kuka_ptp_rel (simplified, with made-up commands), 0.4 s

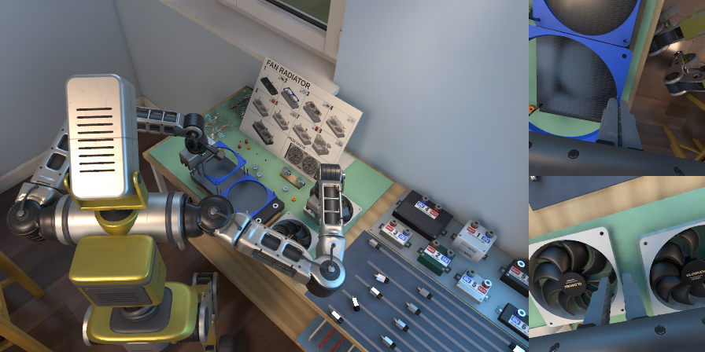R joints 111 124 -107 118 80 -96 -47, 196 -524 849, 0 0 -100, -67 74 0, 16. L joints 105 -13 -102 81 -72 78 -46, 345 -146 897, 0 0 -100, -70 72 0, 1. Torso joints 336. Base. Camera -491 -323 1938, 62 -2 -79, -3 -100 0

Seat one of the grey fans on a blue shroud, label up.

R: PTP_REL {A1 -0.57, A2 -0.13, A3 -2.54, A4 -0.23, A5 -1.07, A6 2.82, A7 0.30}
L: PTP_REL {A1 -1.16, A2 0.22, A3 -1.39, A4 1.13, A5 -1.60, A6 -2.05, A7 1.36}
L: GRIP(0.3)
